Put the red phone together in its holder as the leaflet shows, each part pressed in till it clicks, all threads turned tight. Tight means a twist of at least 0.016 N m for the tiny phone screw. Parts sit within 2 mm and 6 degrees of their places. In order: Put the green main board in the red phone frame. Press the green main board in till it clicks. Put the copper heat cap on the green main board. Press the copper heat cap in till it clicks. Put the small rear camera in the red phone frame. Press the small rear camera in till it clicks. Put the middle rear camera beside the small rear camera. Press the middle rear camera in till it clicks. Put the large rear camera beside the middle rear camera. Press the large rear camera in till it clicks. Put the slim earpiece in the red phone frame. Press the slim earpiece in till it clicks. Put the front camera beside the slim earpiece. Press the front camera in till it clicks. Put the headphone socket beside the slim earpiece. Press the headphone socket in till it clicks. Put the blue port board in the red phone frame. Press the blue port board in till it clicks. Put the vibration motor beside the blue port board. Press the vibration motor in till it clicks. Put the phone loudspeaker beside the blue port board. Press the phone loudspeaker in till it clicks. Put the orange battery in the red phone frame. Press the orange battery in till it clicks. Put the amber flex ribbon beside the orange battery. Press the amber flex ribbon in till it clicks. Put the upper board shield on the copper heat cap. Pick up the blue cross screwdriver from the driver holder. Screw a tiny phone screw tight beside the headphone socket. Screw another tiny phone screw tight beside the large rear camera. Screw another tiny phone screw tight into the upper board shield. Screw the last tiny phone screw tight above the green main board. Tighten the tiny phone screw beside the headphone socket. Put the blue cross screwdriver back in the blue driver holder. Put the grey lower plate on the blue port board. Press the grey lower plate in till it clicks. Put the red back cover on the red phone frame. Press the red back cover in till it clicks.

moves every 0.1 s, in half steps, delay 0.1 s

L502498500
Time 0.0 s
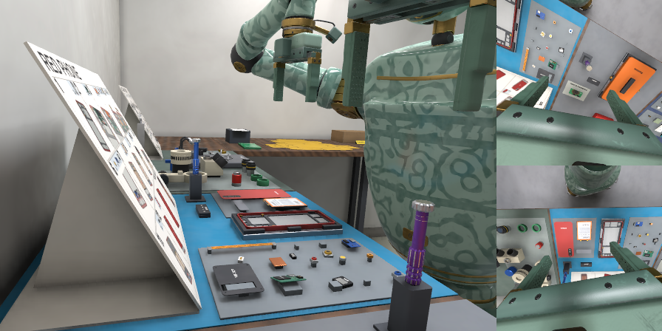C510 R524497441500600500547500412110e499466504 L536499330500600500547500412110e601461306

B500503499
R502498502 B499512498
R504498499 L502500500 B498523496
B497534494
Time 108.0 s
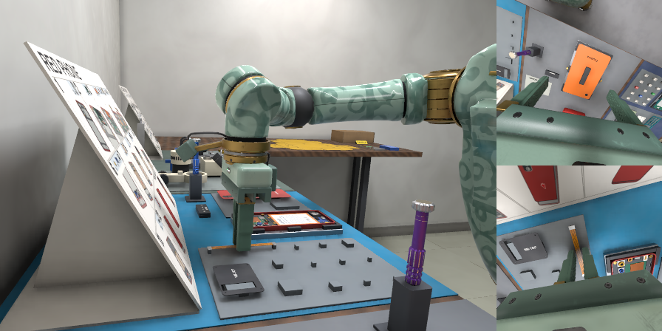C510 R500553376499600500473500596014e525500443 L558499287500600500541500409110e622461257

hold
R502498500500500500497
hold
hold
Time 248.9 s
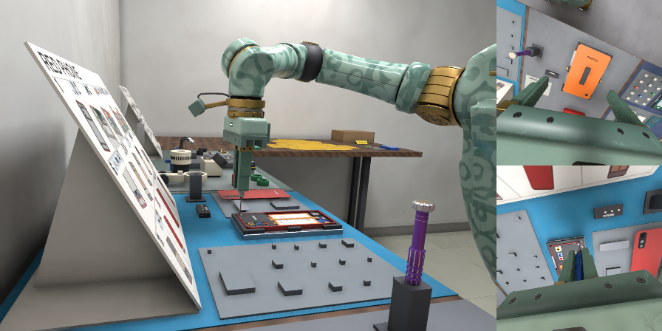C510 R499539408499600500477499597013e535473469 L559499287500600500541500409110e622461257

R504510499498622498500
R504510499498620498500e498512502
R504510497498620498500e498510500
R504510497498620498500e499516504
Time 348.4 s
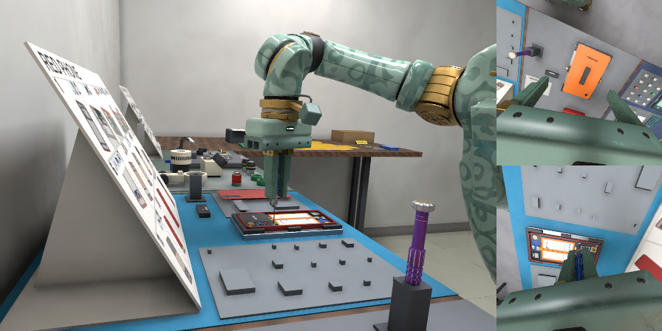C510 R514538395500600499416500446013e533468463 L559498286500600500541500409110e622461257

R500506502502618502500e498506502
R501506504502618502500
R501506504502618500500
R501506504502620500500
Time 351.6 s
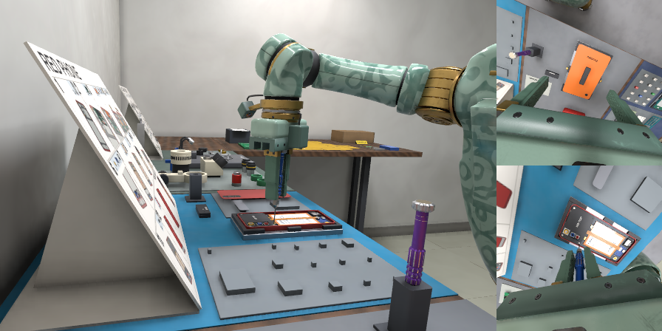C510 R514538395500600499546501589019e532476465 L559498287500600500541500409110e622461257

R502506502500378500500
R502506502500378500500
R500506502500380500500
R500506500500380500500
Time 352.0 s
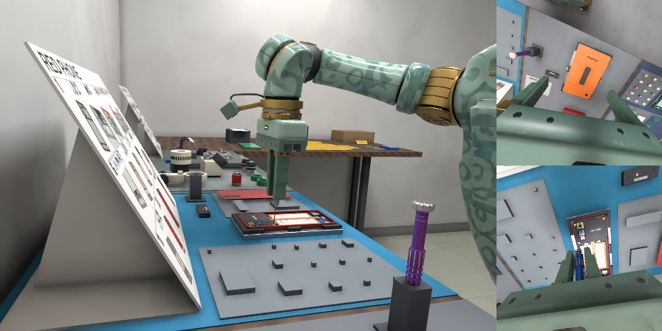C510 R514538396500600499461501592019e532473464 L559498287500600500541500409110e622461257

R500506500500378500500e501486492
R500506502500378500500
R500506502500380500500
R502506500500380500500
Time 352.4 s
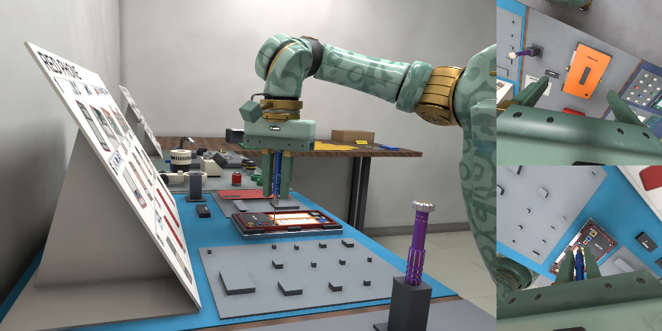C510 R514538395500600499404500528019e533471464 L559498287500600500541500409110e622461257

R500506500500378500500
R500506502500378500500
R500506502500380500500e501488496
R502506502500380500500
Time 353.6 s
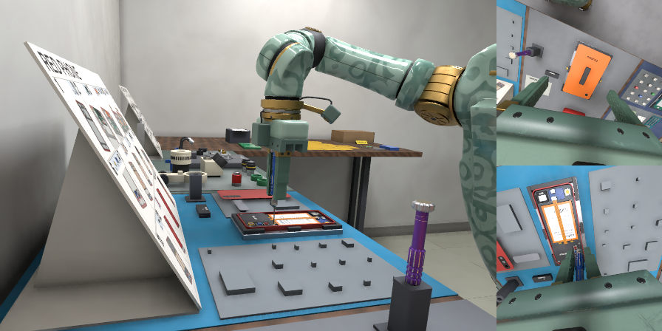C510 R514538395499600499533500406019e534466462 L559498287500600500541500409110e622461257

R500506502502498498481
hold
hold
hold
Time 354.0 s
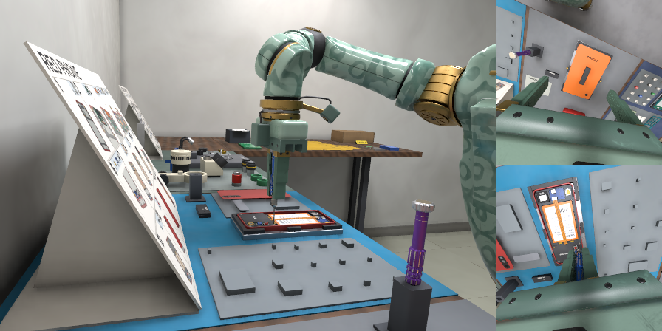C510 R514538395500600500533500406013e534466462 L559498287500600500541500409110e622461257

R500506502500508500500
R500506502500548500500
R500506500500592500500e500502500
R500506500500612500500
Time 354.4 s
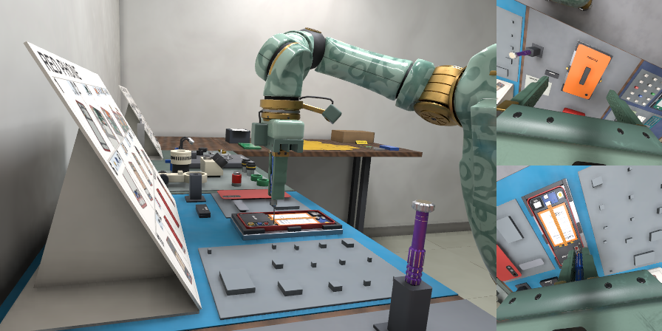C510 R514538395500600500509500400013e534466462 L559498287500600500541500409110e622461257

R500506502500616500500
R500506502500618500500
R500506502500620500500
R498506502502618500500
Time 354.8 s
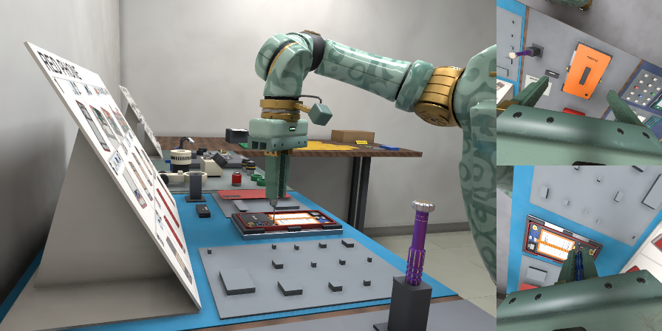C510 R514538395500600499429499429013e534468463 L559498287500600500541500409110e622462257

R498506502502618500500
R500506502502618500500
R500506502500618502500e499510504
R500506502500618502500
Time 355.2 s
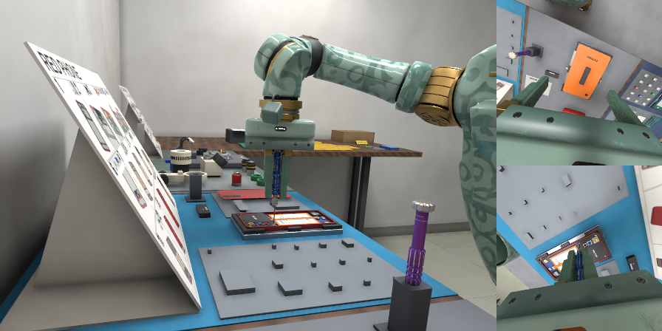C510 R514538395500600500400500510013e533470463 L559498287500600500541500409110e622462257

R500506502502618500500
R500506502502618498500
R501506504500618500500e498510500
R501506504500618500500
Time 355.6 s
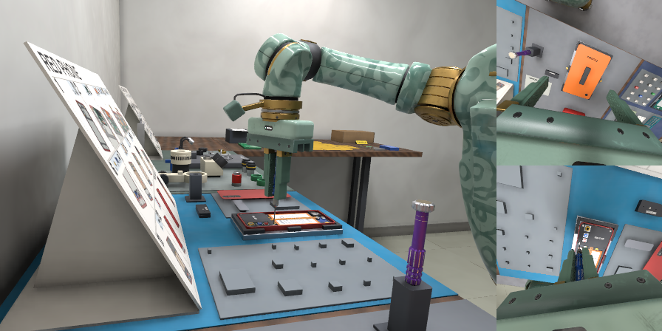C510 R514538395500600500444500583013e532472464 L559499287500600500541500409110e622462257

R500506502502620500500
R500506502502620500500
R500506502502618500500
R500506502500618500500e498512502
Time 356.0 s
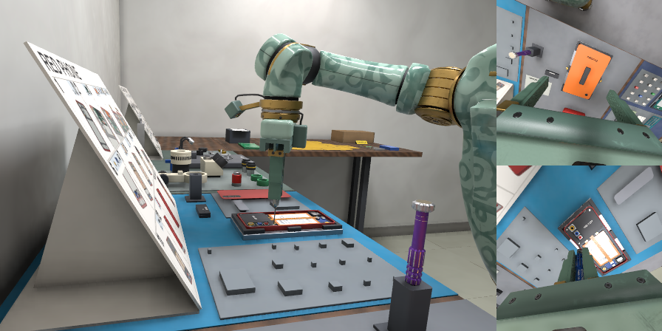C510 R514538395499600500529500596013e532475464 L559499287500600500541500409110e622462257

R502506502500618500500
R502506502500618500500
R500506502500618498500
R500506502500618498500
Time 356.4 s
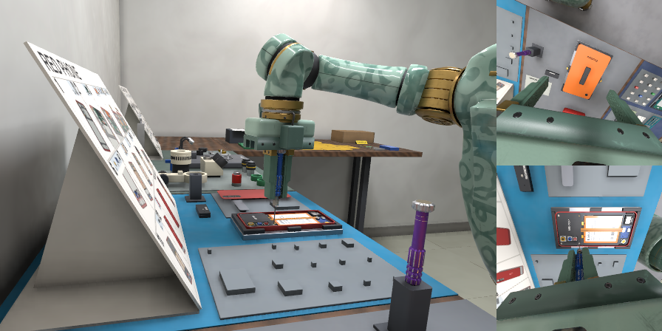C510 R514538395499600500592501538013e532477465 L559498287500600500541500409110e622461257

R500506502500610500500e498510498
R500506500500570500500
hold
R500506500500504500500
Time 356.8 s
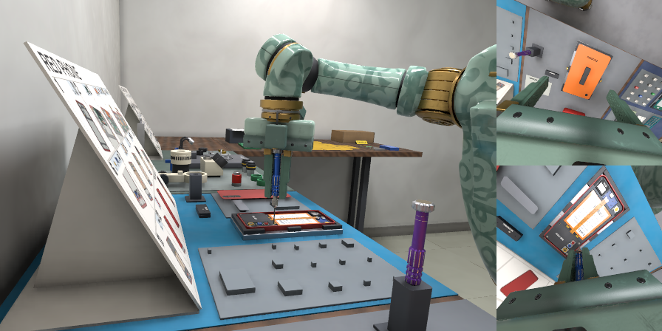C510 R514538396500600500597500475013e531480465 L559498287500600500541500409110e622462257

hold
hold
R500506502500498500510
R500506502500498500506
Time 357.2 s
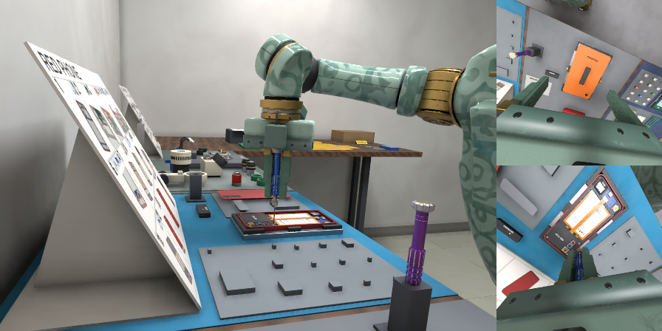C510 R514538396500600500597500475016e531480465 L559498287500600500541500409110e622462257

R502506500500490500500
R502506500500450500500
R502506502502406500500
R502506502502384500500
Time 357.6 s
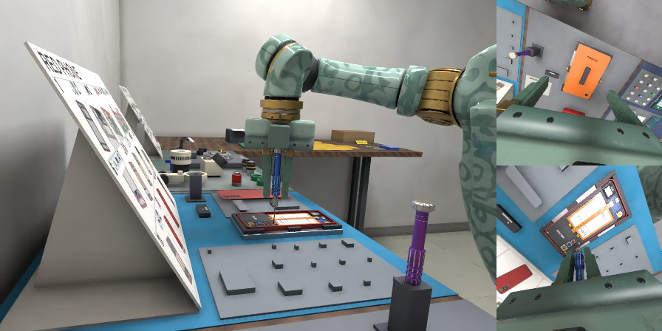C510 R514538395499600500600501499019e531479465 L559498287500600500541500409110e622462257

R500506500500380500500
R500506502500378500500
R500506502500378500500e501486496
R502506502500380500500
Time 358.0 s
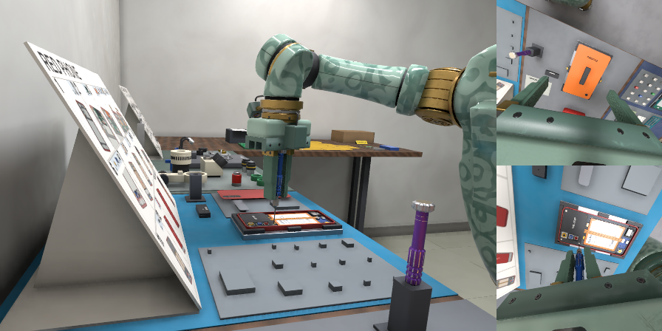C510 R514538396499600500565501576019e532477465 L559498287500600500541500409110e622462257

R502506502502380500500
R500506502502378500500
R500506500500378500500
R500506500500380498500e501488496
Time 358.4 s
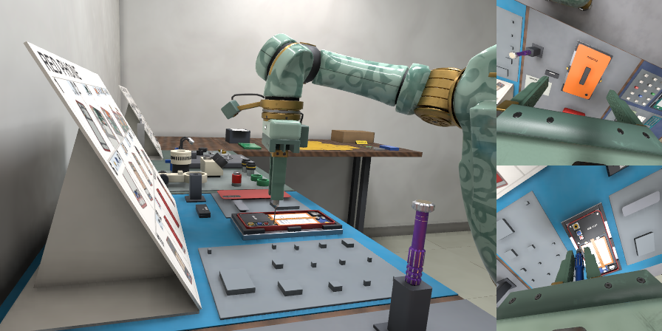C510 R514538396500600500482500598019e532474464 L559498287500600500541500409110e622462257

R500506502500380500500
R502506502500378500500
R500506502500378500500
R500506500500380500500
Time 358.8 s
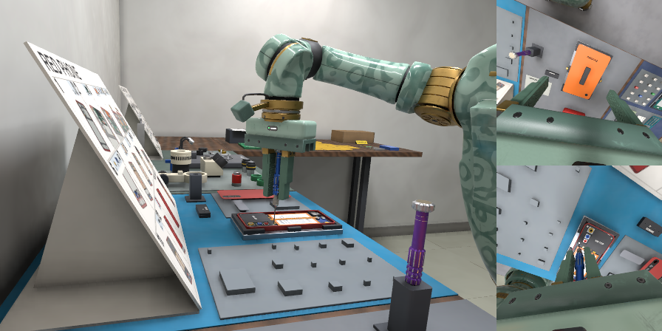C510 R514538395500600499413500548019e533471464 L559498287500600500541500409110e622462257

R502506500500380500500e501488494
R502506500500378500500
R500506502502378500500
R500506502502380500500
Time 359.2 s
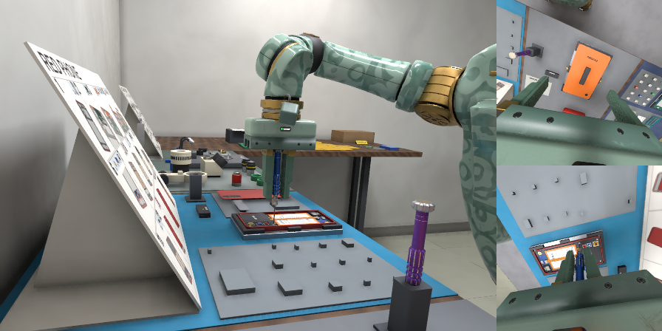C510 R514538395500600499407499463019e533469463 L559498287500600500541500409110e622461257

R500506500500380500500
R500506500500380500500
R502506502500378500500e503490495
R502506502500378498500
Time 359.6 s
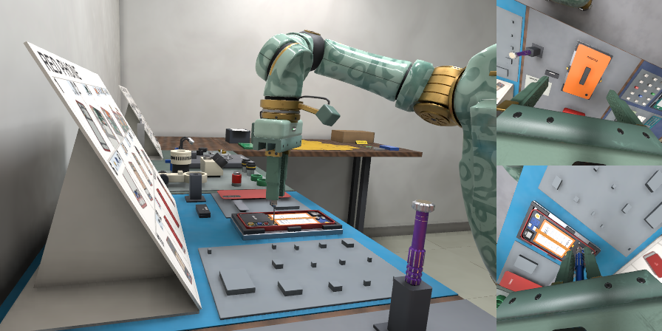C510 R514538395499600499469499405019e533467463 L559498287500600500541500409110e622461257

R502506502502388500500
R500506502502428500500
hold
hold
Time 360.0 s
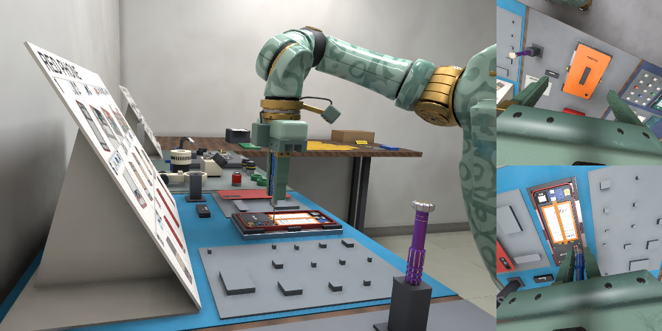C510 R514538395500600500532500405019e534465462 L559498287500600500541500409110e622461257

R502506500500498500500
R502506500500498500481
hold
R500506502
hold
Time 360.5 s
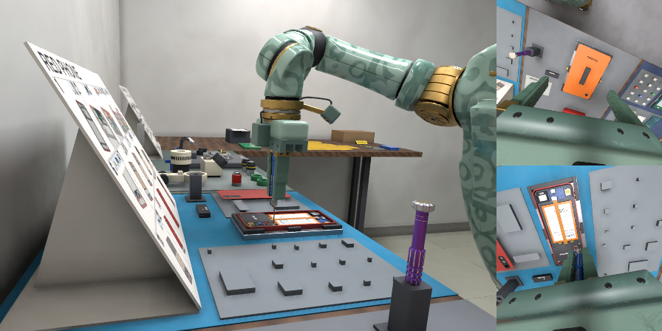C510 R514538395499600500533500406013e534465462 L559498287500600500541500409110e622461257

R500506502500506498500
R500506502500548500500
R500508502500592500500
R500508502500612500500
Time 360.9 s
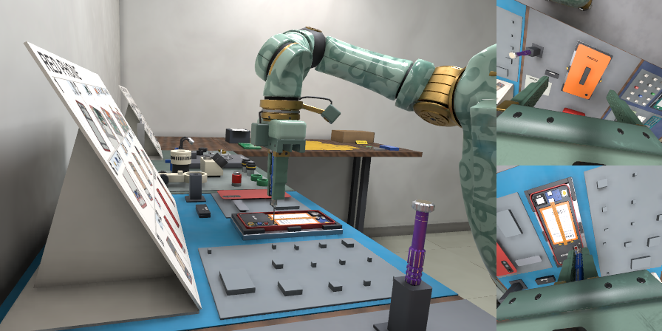C510 R514538395500600499519499402013e534466462 L559498287500600500541500409110e622461257

R500510502500618500500e496510499
R500510502500618500500e498506498
R500510502500618500500
R500510502500618498500
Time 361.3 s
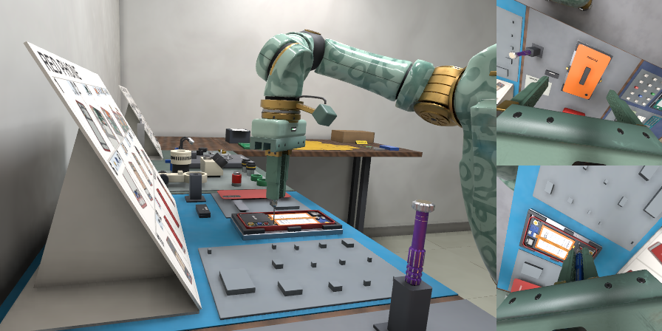C510 R514538395499600499438499422013e534467463 L559498287500600500541500409110e622461257

R500510502502618498500
R500510502502618500500
R500510502502618500500
R501510504500618500500
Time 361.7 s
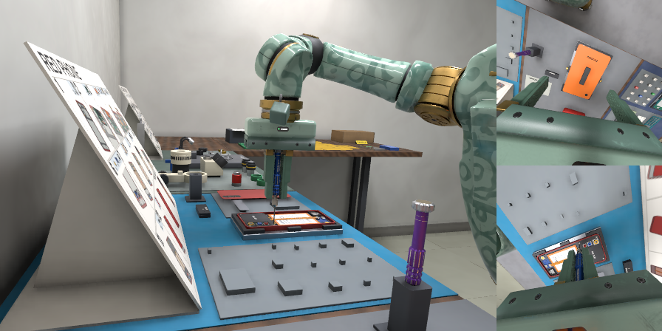C510 R514538395500600500400500499013e533470463 L559499287500600500541500409110e622462257

R501510504500620500500e499510504
R501510504500620500500
R500510502502618498500
R500510502502618498500
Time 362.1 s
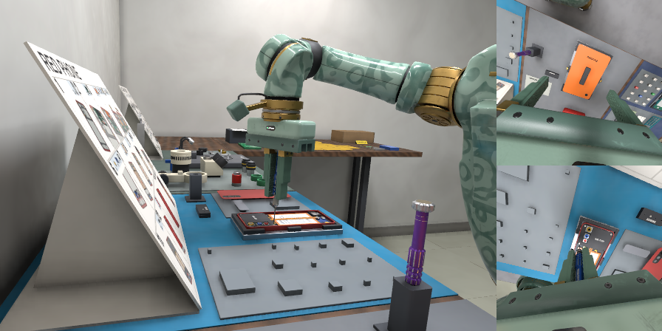C510 R514538395499600499436500577013e533472464 L559498287500600500541500409110e622462257

R502510502502620500500
R502510502500620500500
R502510502500618498500e498512502
R500510502500618498500
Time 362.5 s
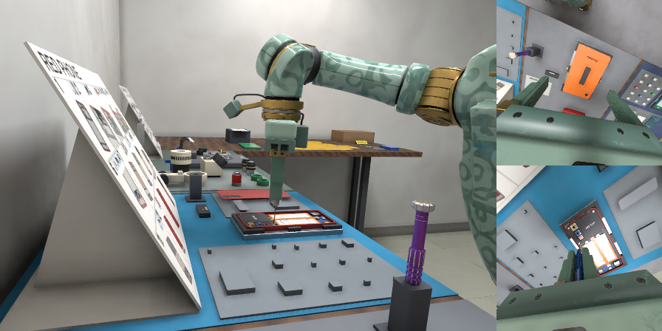C510 R514538395499600500518501598013e532475465 L559498287500600500541500409110e622462257

R502510502502620498500
R502510502502620498500
R502510502500618498500
R502510502500618498500
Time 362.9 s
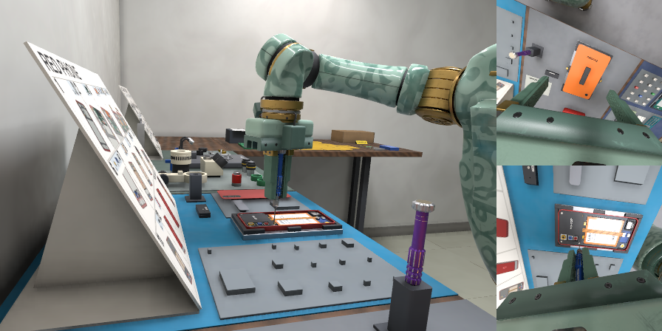C510 R514538395499600500588501548013e532477465 L559499287500600500541500409110e622461257

R500510502500612498500e498514500
R500510502500572498500
hold
hold
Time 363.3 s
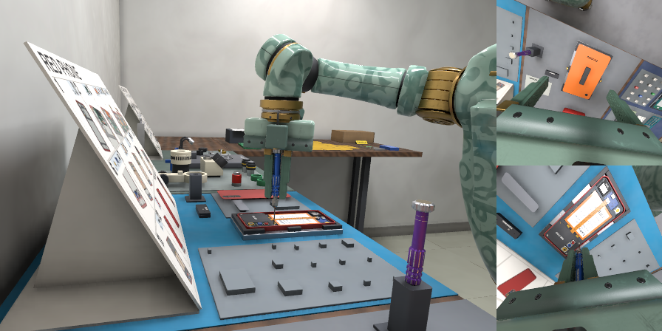C510 R514538395500600499597500477013e532480465 L559498287500600500541500409110e622461257

R502510502502502500500
hold
hold
R500498502
